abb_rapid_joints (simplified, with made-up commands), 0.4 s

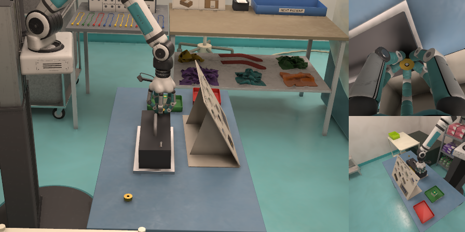R joints 29 36 108 0 36 -32, 509 -245 931, 0 0 -100, 100 6 0, 21, tips 0 -18 146, 18 -4 146, 10 15 146, -11 15 146, -17 -6 147. Torso joints 760. Base. Camera 204 -1991 1802, 18 87 -45, 98 -18 4
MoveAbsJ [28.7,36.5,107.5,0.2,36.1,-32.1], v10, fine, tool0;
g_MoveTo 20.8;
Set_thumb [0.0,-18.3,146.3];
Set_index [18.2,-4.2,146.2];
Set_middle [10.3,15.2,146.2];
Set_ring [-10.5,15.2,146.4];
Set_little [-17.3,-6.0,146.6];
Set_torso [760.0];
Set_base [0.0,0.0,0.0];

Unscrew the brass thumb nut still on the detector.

MoveAbsJ [28.6,36.5,107.5,-0.1,36.2,-78.9], v10, fine, tool0;
g_MoveTo 6.3;
Set_thumb [0.0,2.6,133.0];
Set_index [-11.7,0.8,126.2];
Set_middle [-5.5,-8.7,127.4];
Set_ring [6.9,-9.5,126.0];
Set_little [10.7,6.0,125.6];
Set_base [0.0,-0.1,0.0];
